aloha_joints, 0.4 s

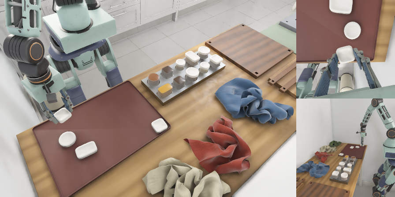R joints 17 29 -22 120 19 34 -66, 365 -249 75, 1 -1 -100, 22 -98 1, 51. Torso joints 399. Base. Camera 868 -256 669, -48 40 -78, 62 79 2
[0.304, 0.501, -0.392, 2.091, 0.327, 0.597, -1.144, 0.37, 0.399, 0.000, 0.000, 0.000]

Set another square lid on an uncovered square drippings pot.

[0.045, 0.352, -0.434, 2.195, 0.249, 0.640, -0.827, 0.30, 0.399, 0.000, 0.000, 0.000]
